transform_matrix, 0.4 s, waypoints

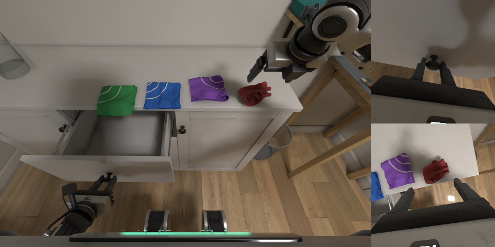R 476 -242 935, 43 -1 -91, -2 -100 0, 100. L 266 275 660, 82 -2 -57, -2 -100 0, 34. Base. Head 0 54. Camera 113 0 1216, 58 0 -81, 0 -100 0
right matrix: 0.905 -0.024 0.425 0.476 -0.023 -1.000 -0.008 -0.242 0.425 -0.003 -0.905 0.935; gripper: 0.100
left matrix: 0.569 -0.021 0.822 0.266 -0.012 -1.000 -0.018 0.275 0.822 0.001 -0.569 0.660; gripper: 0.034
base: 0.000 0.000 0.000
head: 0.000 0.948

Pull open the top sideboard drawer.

right matrix: 0.905 -0.024 0.425 0.475 -0.023 -1.000 -0.008 -0.242 0.425 -0.003 -0.905 0.936
left matrix: 0.577 -0.027 0.816 0.245 -0.017 -1.000 -0.021 0.276 0.817 -0.002 -0.577 0.660; gripper: 0.024
base: 0.001 0.000 0.000
head: 0.011 0.937
